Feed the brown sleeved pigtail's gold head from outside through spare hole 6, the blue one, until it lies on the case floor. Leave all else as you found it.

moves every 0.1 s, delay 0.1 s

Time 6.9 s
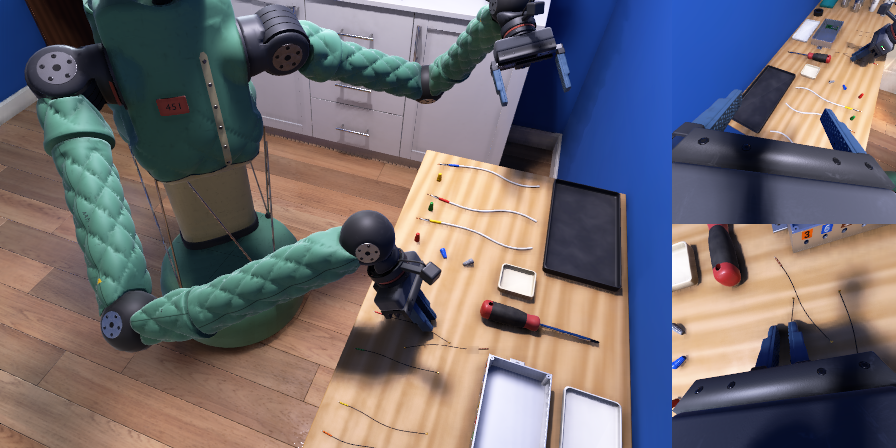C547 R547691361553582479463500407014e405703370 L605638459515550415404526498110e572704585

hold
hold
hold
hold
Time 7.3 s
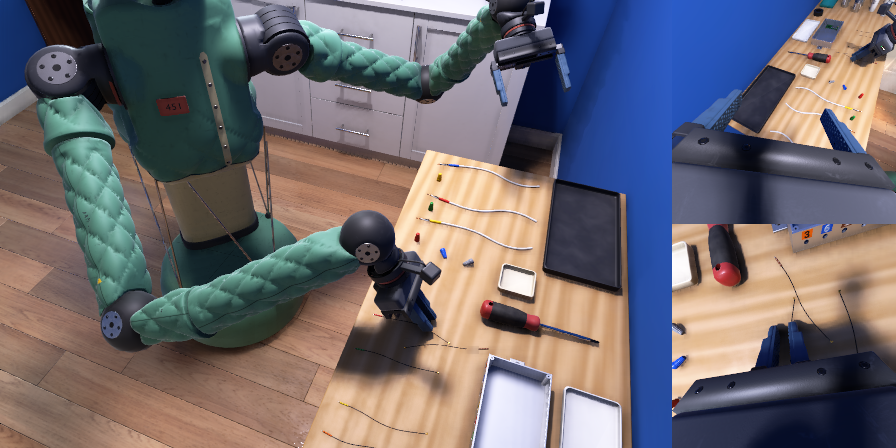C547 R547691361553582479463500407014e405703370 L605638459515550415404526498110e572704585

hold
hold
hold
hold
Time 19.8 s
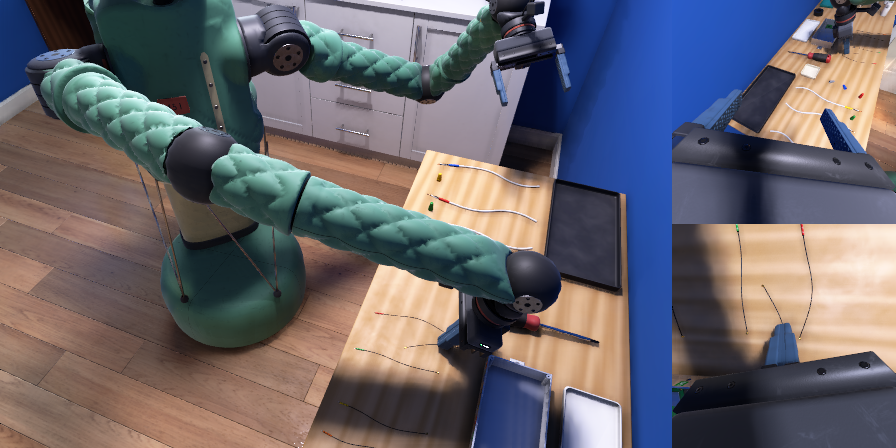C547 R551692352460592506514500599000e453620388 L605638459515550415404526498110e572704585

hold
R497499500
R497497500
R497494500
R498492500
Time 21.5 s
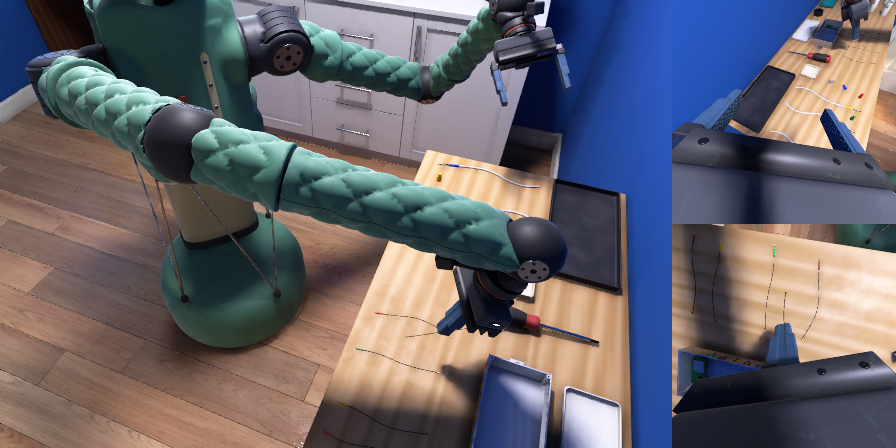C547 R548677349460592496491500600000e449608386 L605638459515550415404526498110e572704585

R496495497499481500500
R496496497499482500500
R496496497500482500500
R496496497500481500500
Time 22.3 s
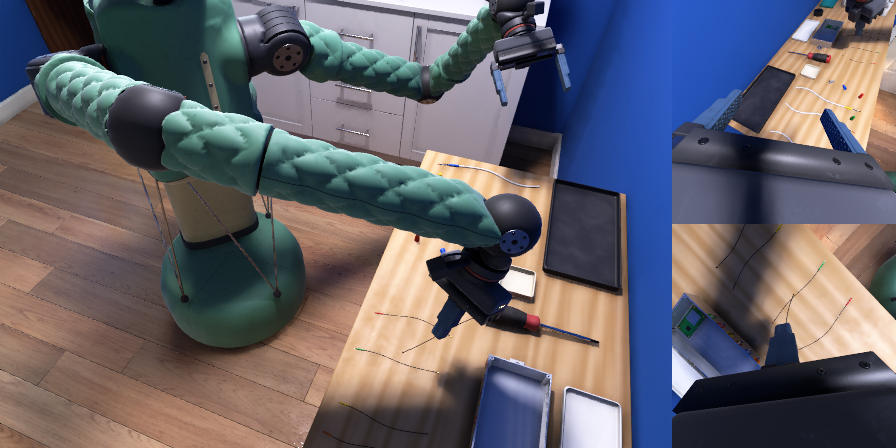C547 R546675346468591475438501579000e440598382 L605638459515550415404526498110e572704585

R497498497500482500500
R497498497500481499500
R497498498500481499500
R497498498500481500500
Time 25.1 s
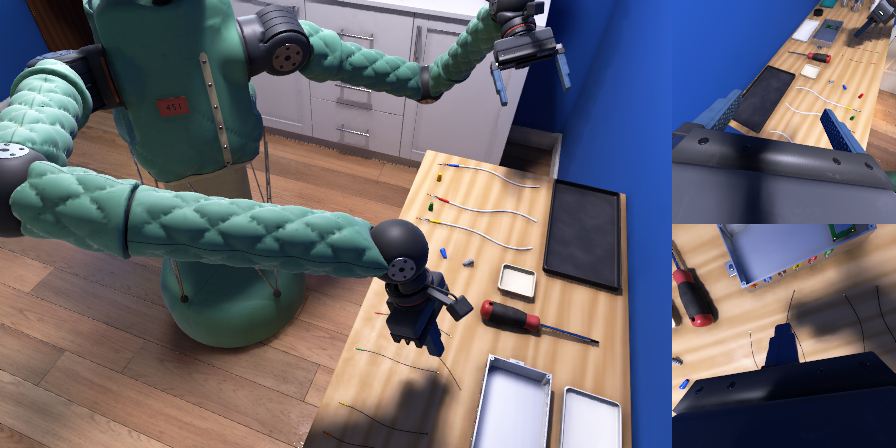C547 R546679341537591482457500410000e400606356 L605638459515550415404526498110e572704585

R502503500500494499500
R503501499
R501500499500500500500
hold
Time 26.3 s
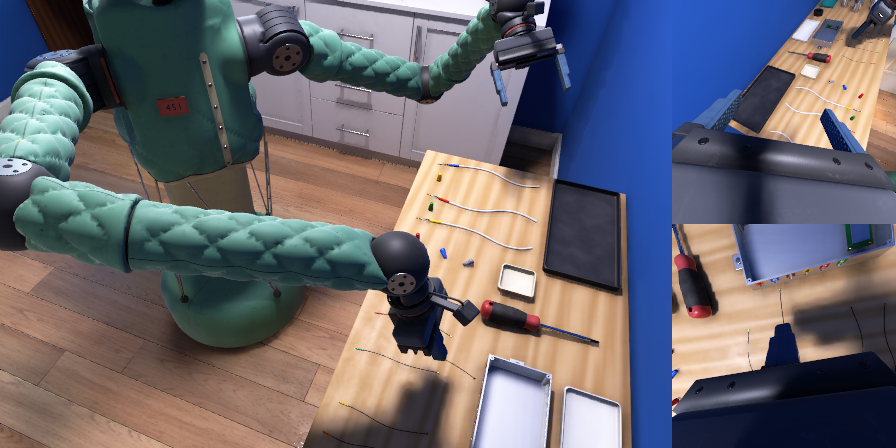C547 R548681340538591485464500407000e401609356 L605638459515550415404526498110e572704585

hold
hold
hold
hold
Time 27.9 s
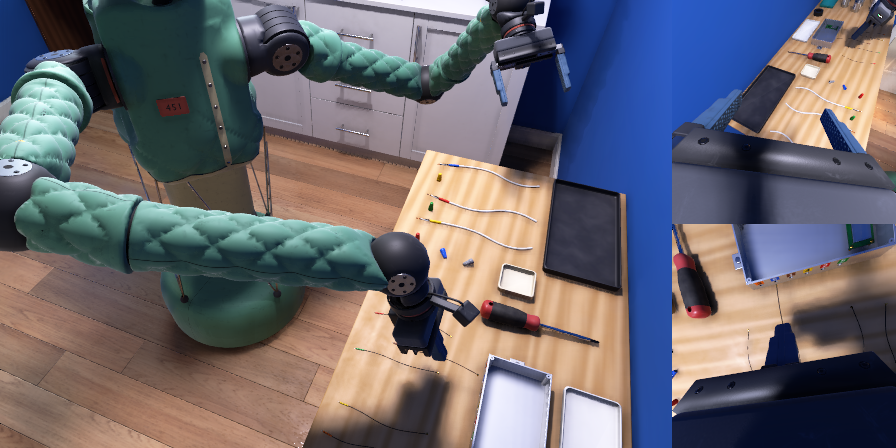C547 R548682340538591485464500407000e401610356 L605638459515550415404526498110e572704585

R500504500
R501503500
R501502500
R501500501
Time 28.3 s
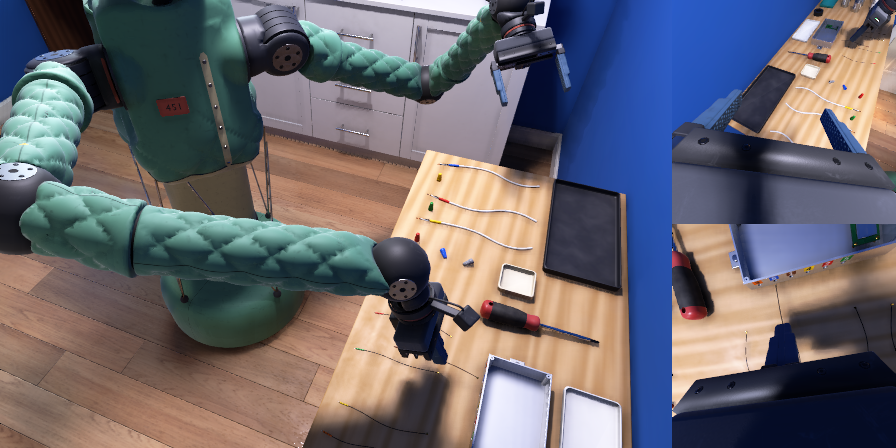C547 R549685340538591485464500407000e402611356 L605638459515550415404526498110e572704585

hold
hold
hold
hold
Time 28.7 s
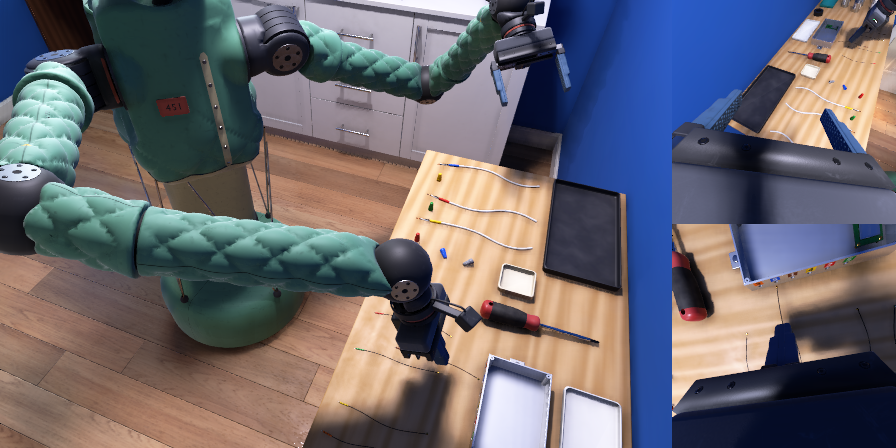C547 R549685340538591485464500407000e403611356 L605638459515550415404526498110e572704585

hold
hold
hold
hold
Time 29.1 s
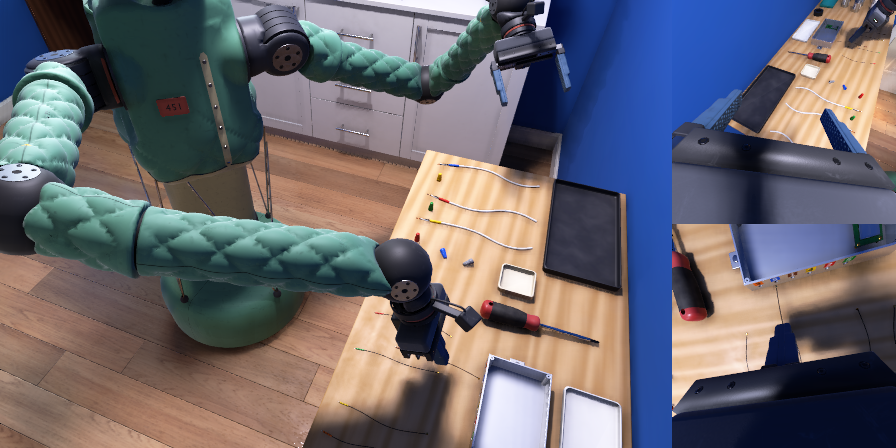C547 R549685340538591485464500407000e403611356 L605638459515550415404526498110e572704585

hold
hold
hold
hold
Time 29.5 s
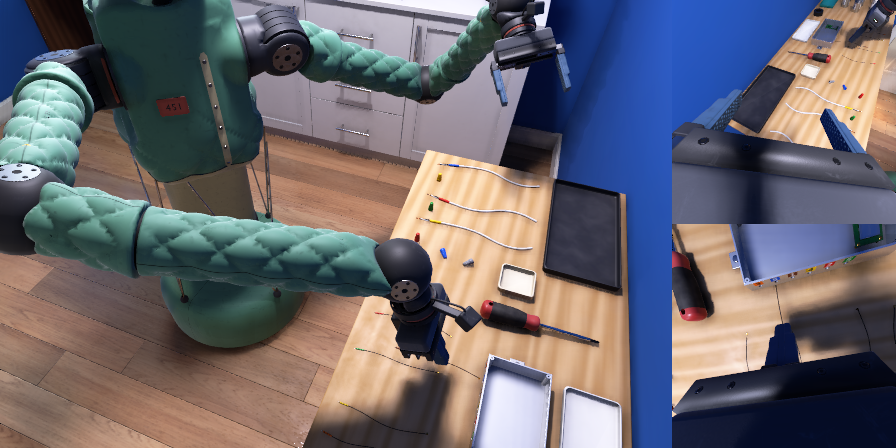C547 R549685340538591485464500407000e403611356 L605638459515550415404526498110e572704585

hold
hold
hold
hold
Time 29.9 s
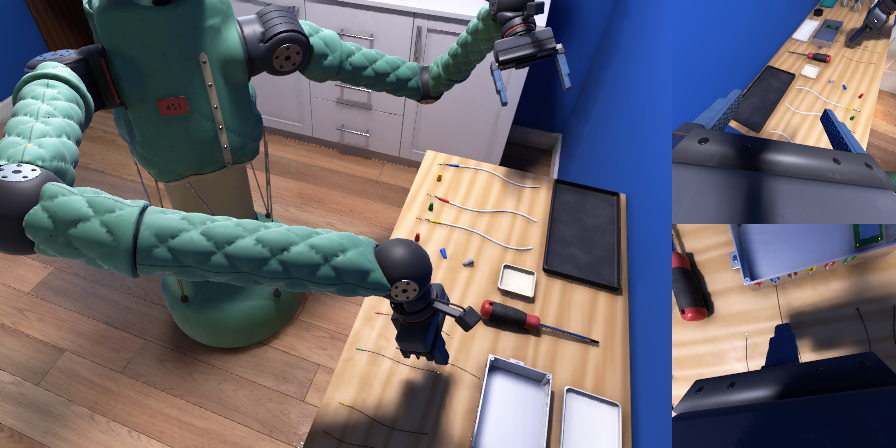C547 R549685340538591485464500407000e403611356 L605638459515550415404526498110e572704585

hold
R500499500
R500499499
R500499499
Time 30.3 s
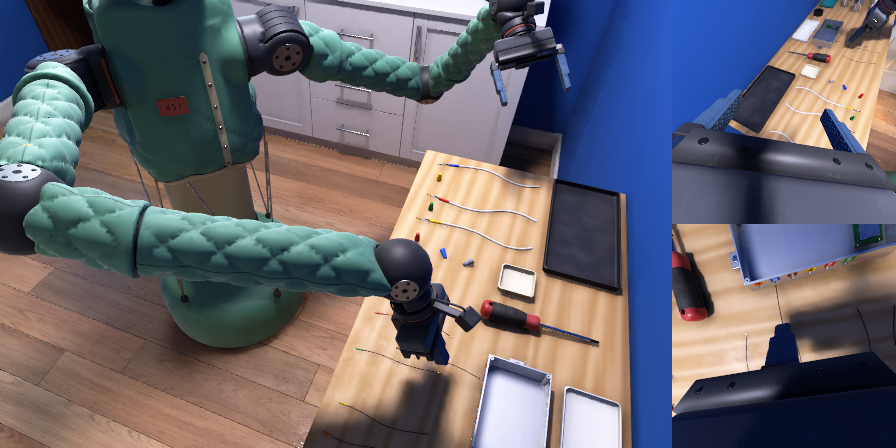C547 R549685340538591485464500407000e403611356 L605638459515550415404526498110e572704585

R501498498
R501498499
R501498499
R501499499
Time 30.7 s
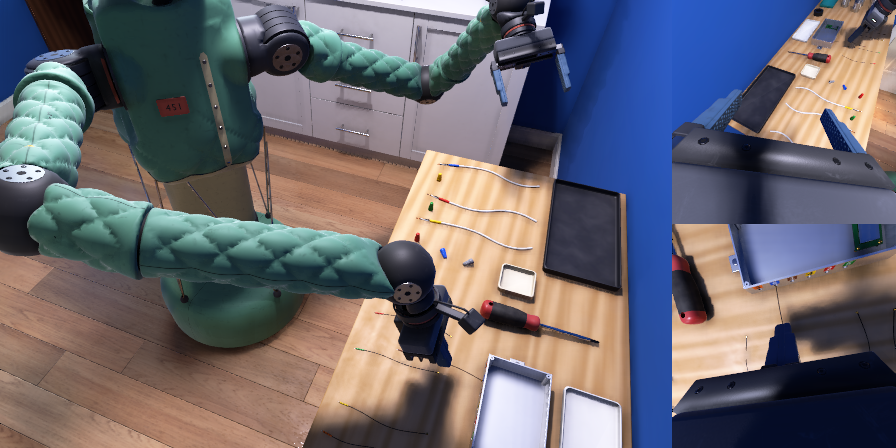C547 R550685340538591485464500407000e404612356 L605638459515550415404526498110e572704585

R501499499
R501499499
R501499500
hold
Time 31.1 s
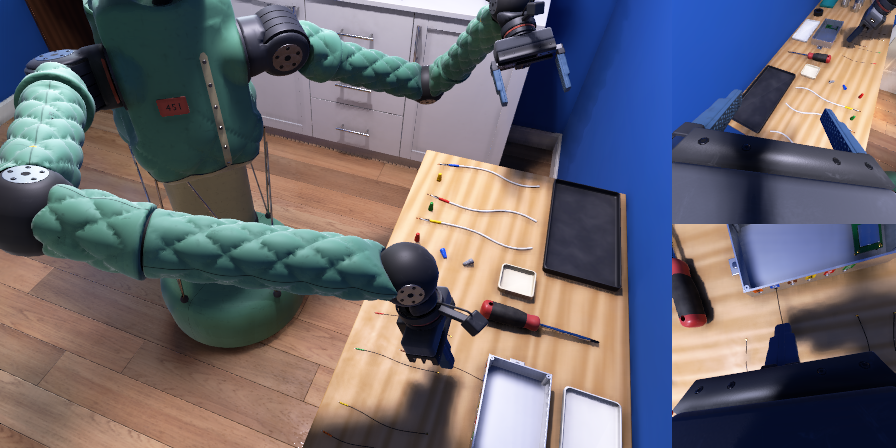C547 R551686339538591485464500407000e405612356 L605638459515550415404526498110e572704585

hold
hold
hold
hold
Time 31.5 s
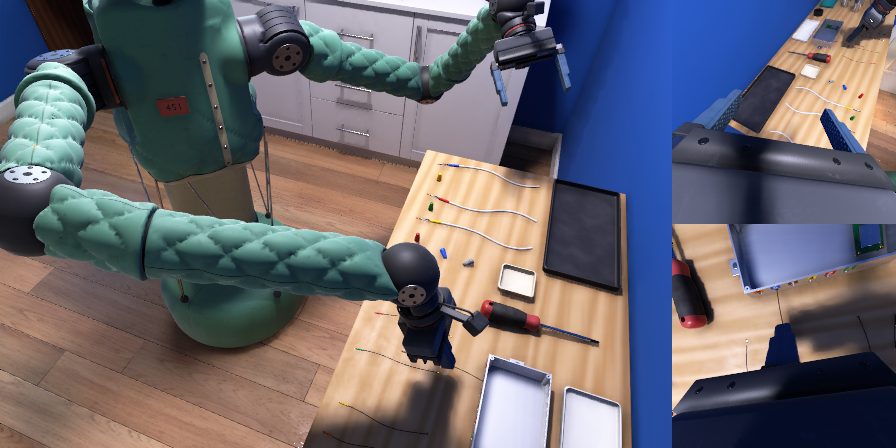C547 R551686339538591485464500407000e405612356 L605638459515550415404526498110e572704585

hold
hold
hold
R501499499
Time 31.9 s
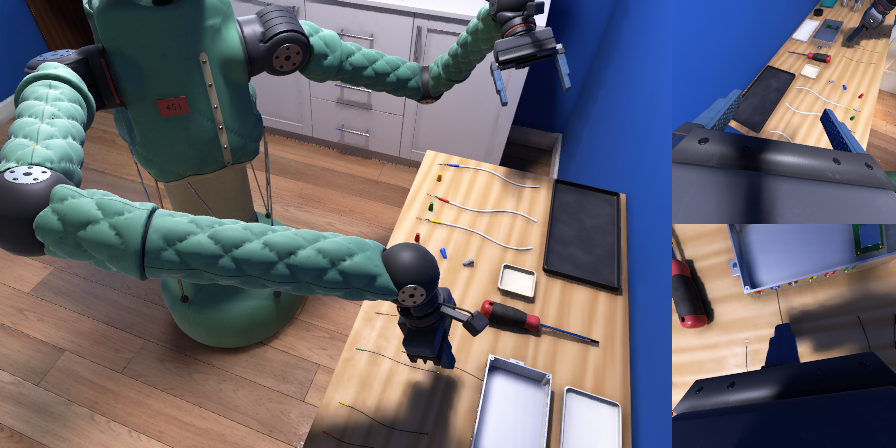C547 R551686339538591485464500407000e405612356 L605638459515550415404526498110e572704585

R504500498
R506500498
R506500498
R508501497
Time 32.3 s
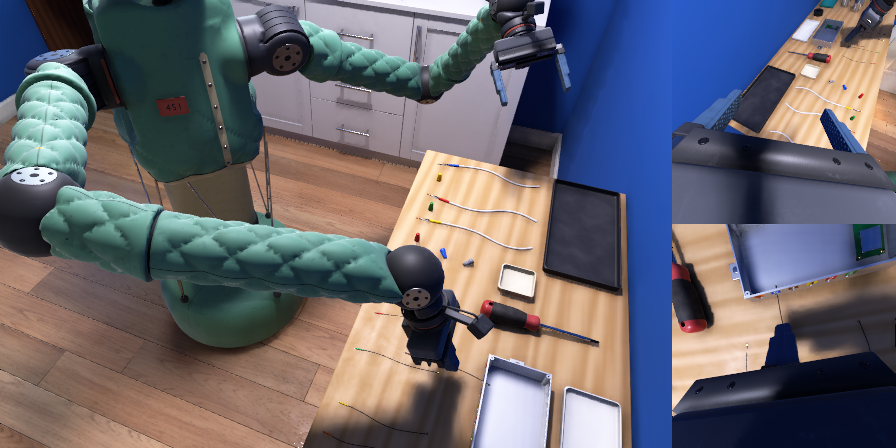C547 R554686338538591485464500407000e408614357 L605638459515550415404526498110e572704585

R510501496
R512501495
R513501495
R511501496
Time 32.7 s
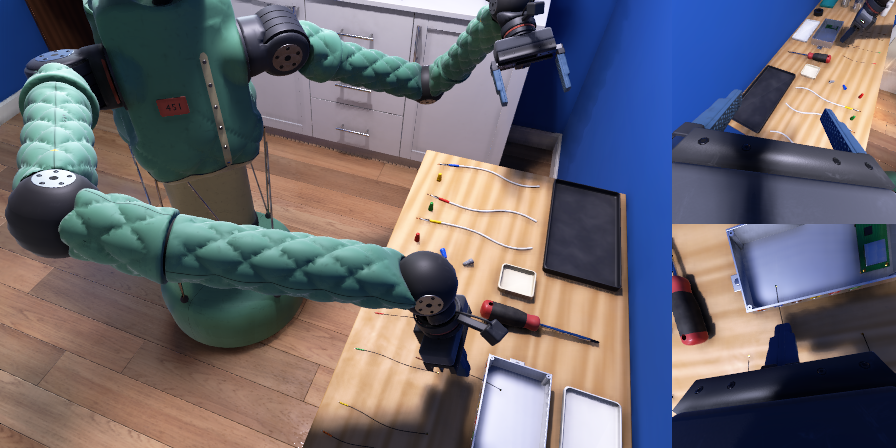C547 R558688336538591485464500407000e412616358 L605638459515550415404526498110e572704585

R507500497
R503499499
R500498500
hold
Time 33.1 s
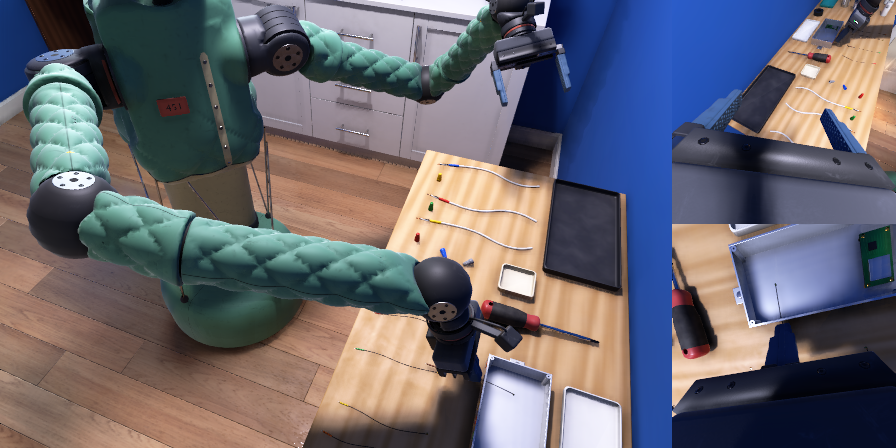C547 R562689335538591485464500407000e416618360 L605638459515550415404526498110e572704585

hold
hold
hold
R499498501500500500514
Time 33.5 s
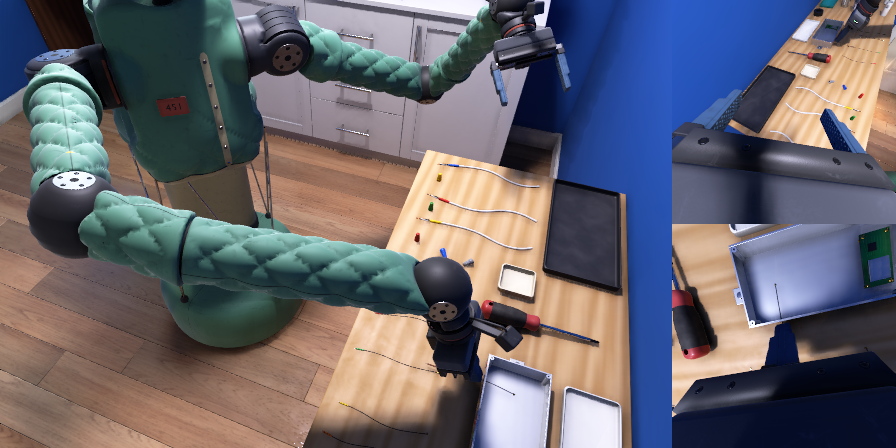C547 R562688335538591485464500407000e416618360 L605638459515550415404526498110e572704585

hold
hold
hold
hold
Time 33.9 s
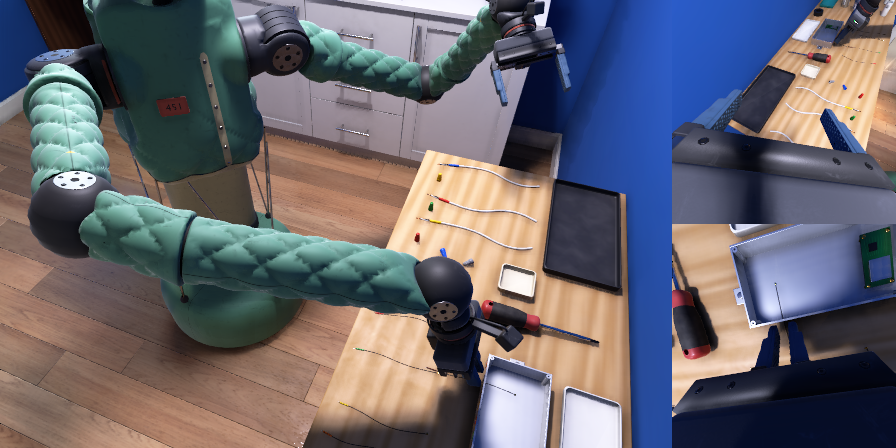C547 R562688335538591485464500407014e416618360 L605638459515550415404526498110e572704585

hold
R496491501
R493483502500500500511e501494502
R489476504499500498500
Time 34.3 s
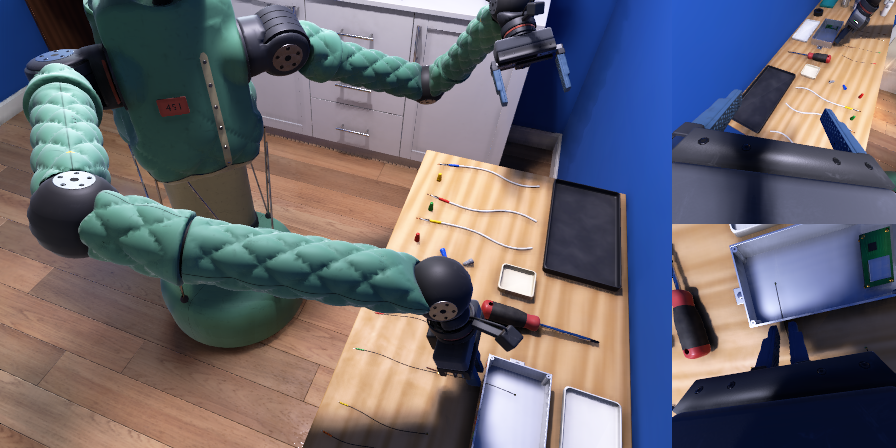C547 R562687335538591485464500407014e416617360 L605638459515550415404526498110e572704585

R487474507498500497540
R483470507498500497538
R480469508499500496540
R479469509499500496530
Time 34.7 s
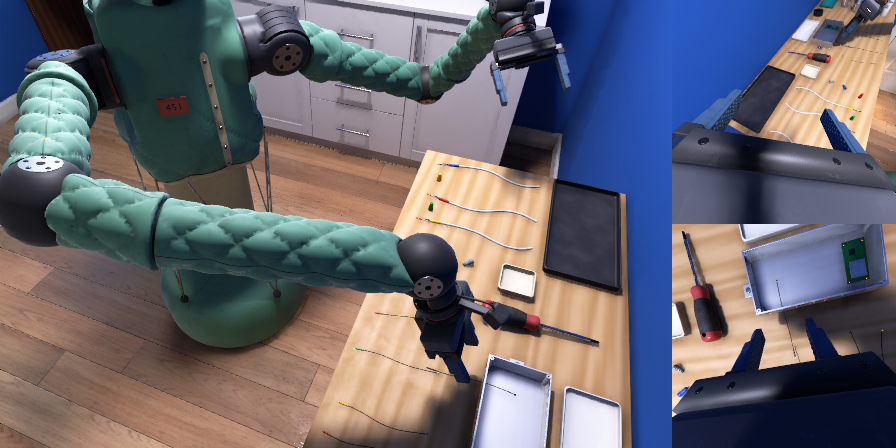C547 R556677337541590483464499407063e408609358 L605638459515550415404527498110e572704585

R480472509499499496526
R483477508499499497500
R485483505
R491489504500500499500
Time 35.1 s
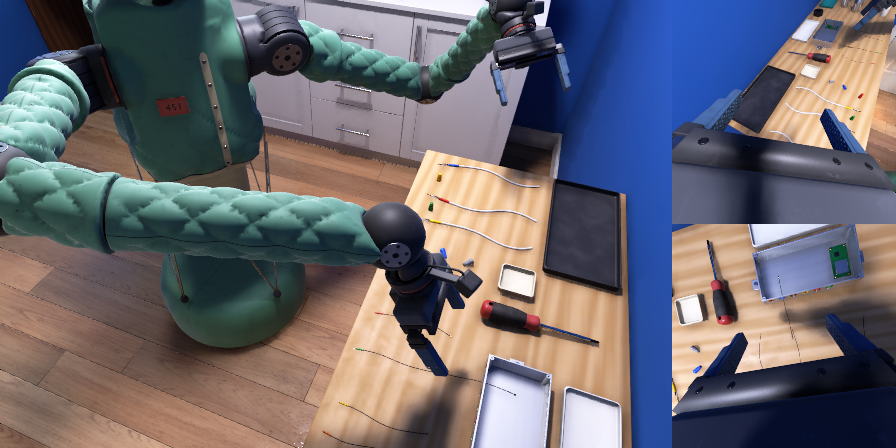C547 R548665340547587482465500406110e396602356 L605638459515550415404527498110e572704585

hold
hold
hold
hold
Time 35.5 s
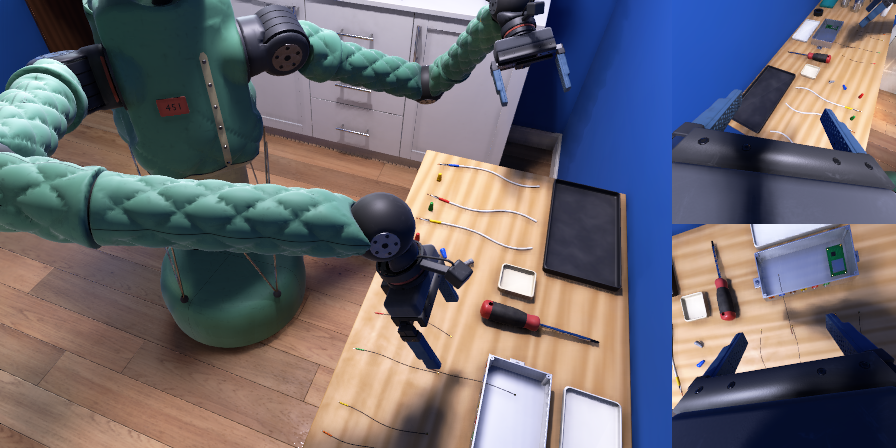C547 R546663341547586482465500406110e394600356 L605638459515550415404526498110e572704585

hold
hold
hold
hold
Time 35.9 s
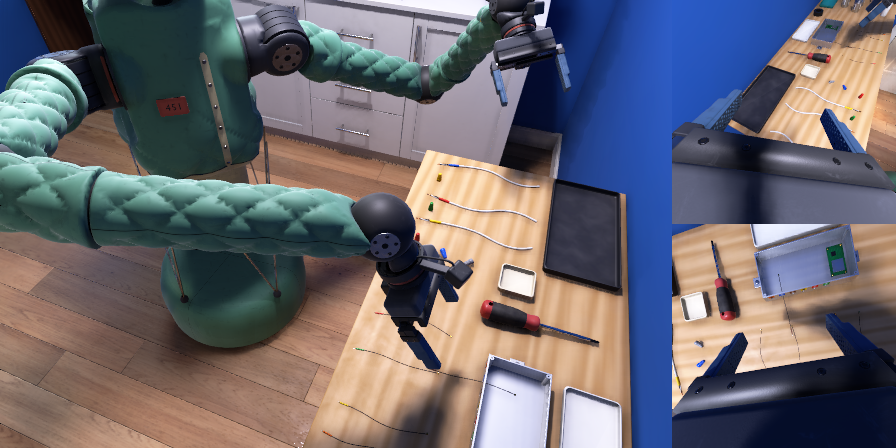C547 R546663341547586482465500406110e394600356 L605638459515550415404526498110e572704585

hold
hold
hold
hold
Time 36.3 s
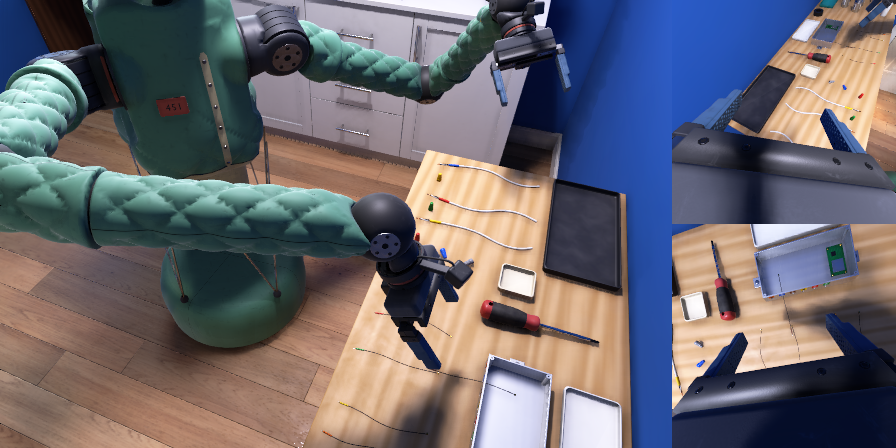C547 R546663341547586482465500406110e394600356 L605638459515550415404526498110e572704585

done
